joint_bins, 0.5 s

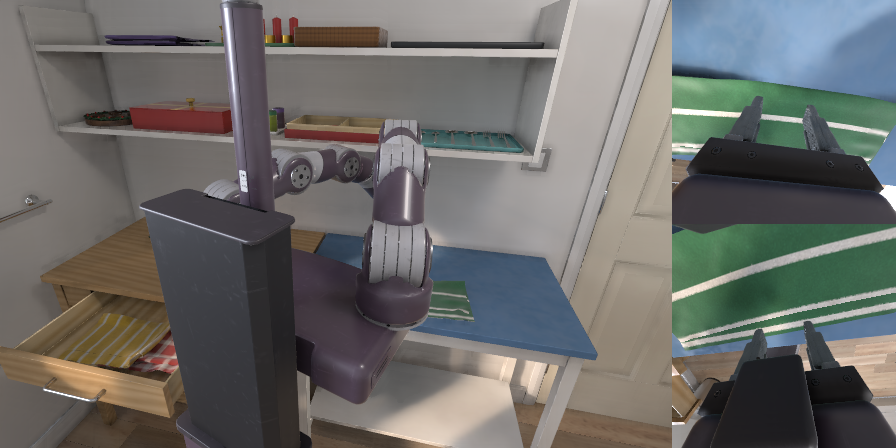R joints -23 46 24 90 1 11 2, 459 -20 896, 13 6 -99, 34 -94 -1, 55. L joints -18 71 10 53 -6 39 -137, 598 34 889, 13 3 -99, 34 -94 2, 57. Torso joints 810. Base. Camera -457 -374 1537, 78 46 -42, 51 -86 1

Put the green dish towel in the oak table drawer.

129 151 131 112 131 118 124 148 127 152 124 109 128 126 130 155 128 128 128 128
